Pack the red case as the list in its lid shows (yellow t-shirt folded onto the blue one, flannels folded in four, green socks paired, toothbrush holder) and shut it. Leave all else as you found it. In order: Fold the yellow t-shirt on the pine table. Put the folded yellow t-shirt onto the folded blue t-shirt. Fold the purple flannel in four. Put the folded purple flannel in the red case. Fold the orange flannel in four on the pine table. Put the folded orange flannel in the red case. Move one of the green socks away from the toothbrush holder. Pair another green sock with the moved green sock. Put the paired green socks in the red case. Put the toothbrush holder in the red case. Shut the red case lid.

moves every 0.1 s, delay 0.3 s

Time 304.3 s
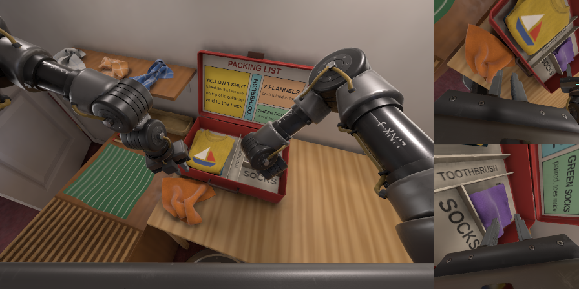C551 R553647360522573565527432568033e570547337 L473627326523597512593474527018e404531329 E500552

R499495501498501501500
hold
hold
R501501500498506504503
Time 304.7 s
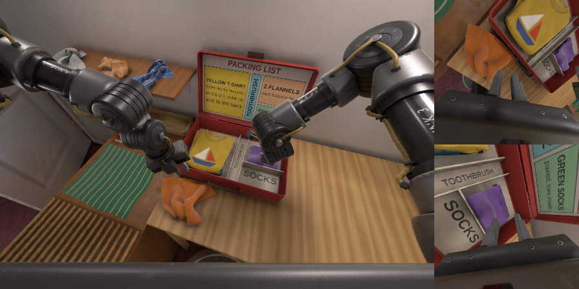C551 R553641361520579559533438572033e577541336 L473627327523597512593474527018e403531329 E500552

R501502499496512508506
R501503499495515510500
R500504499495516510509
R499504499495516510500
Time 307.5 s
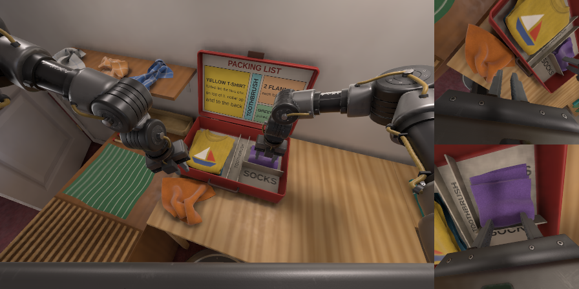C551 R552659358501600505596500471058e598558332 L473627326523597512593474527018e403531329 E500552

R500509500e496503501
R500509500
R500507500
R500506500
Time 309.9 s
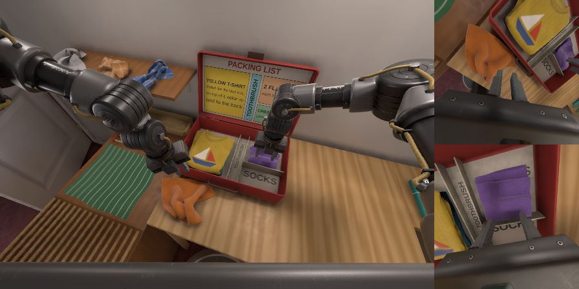C551 R551653358502600505596500471055e597554332 L473627326523597512593474527018e404532329 E500552

R491483495 L477507510499509494500
R490485494501500500500 L479507510499508495500
R490487494501501501496 L481506509499508495500
R489491493 L482506509499508495500
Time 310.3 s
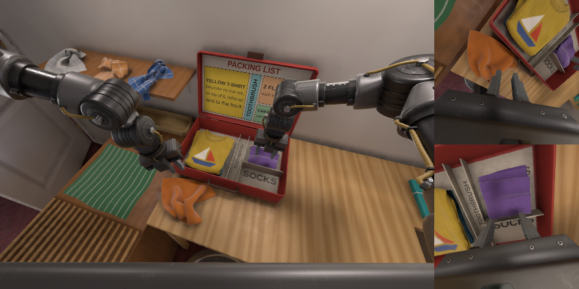C551 R549648357500600507596502471052e598550332 L466629330530595509593469518022e388538323 E500552

R486493492501500500500e490494503 L482507509499509495504
R482495489502499500500e488494504 L482508508499509494500e481508485
R480497487502500501497 L483508508499508494505
R476498484501500501500 L485507507499508495500
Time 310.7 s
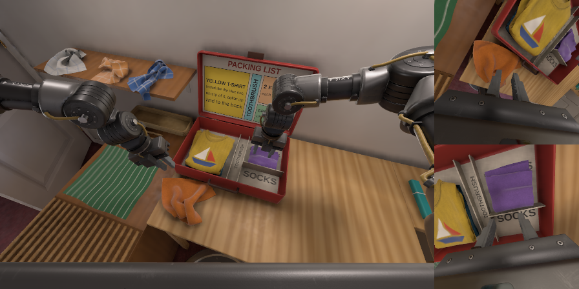C551 R544643354500600508595503470048e595547333 L458632334537593503593463507022e376543316 E500552

R472498482501500501500 L487508507499508495500
R468499480502500501500 L488509506499508495500
R466499478502500500497 L488509505499509495500
R466499477502499500500 L490508505500509494500
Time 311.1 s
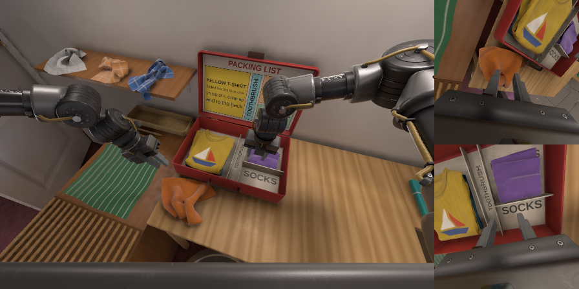C551 R535641349499599511595504470045e589546335 L451635337544590496589456497027e371546311 E500552

R467499477e464498504 L492509504499508494503
R470500479502500501500e462489502 L494509503499508495500
R472500480e463488501 L495509503498508495500
R474501482e466495500 L495509503498508495500
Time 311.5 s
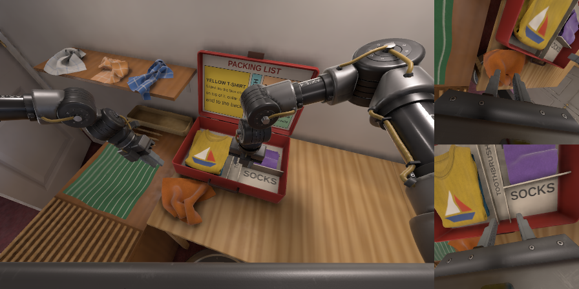C551 R521641340498599514596506471042e575547337 L447638339551586490584448486027e369549310 E500552

R477506482 L494511503498508495500
R478511482 L495511503498509495500
R478514482 L496510503498509495500
R480517483 L496510503498508496500
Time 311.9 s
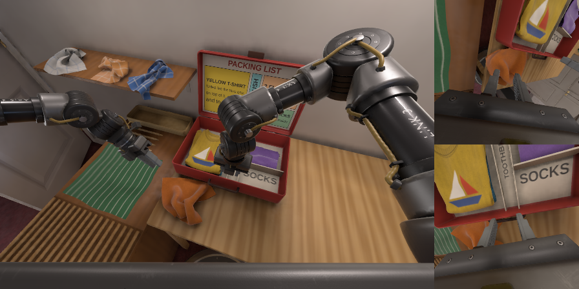C551 R510641331498599515595507471042e561545337 L444642340555581481578442478030e371552312 E500552

R482519486 L495511502498508496500
R486519490 L496512501498508495500
R491519494 L497512502498508495500
R495519497 L497512502498509495500
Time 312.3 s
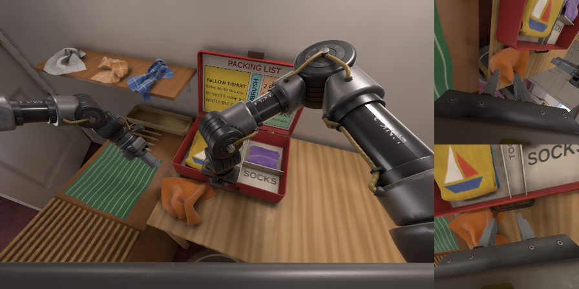C551 R501647324498599515595507471042e550551336 L442647342558577472571436471030e376555315 E500552

R498519499 L498512502498509495500
R500519501 L498513501498508495500
R500519503 L499513501498508495500
R500520504e503521498 L499513501498509495500
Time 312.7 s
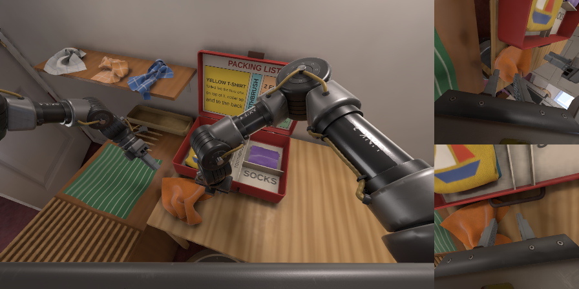C551 R497656322498599515595507471042e546558335 L440652342559571462561430464030e382559320 E500552

R501519505e504520498 L500512500498508496500
R502512503e503511499 L500508500499505498500
R501505501
hold
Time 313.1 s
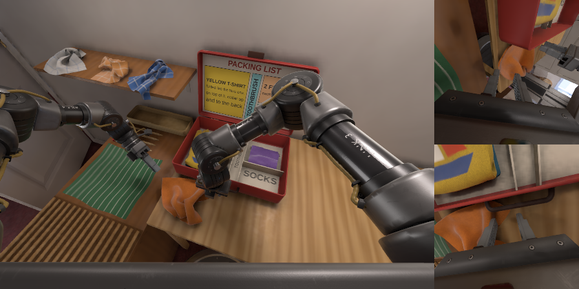C551 R497664323498599515595507471042e547566335 L440657343559565452551424460030e391565325 E500552

hold
hold
hold
R500499500
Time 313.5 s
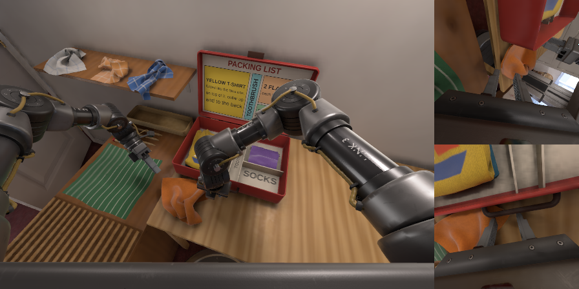C551 R498666324498599515595507471042e547567335 L440659343558564450549423458030e392565326 E500552

hold
hold
R500499500
hold
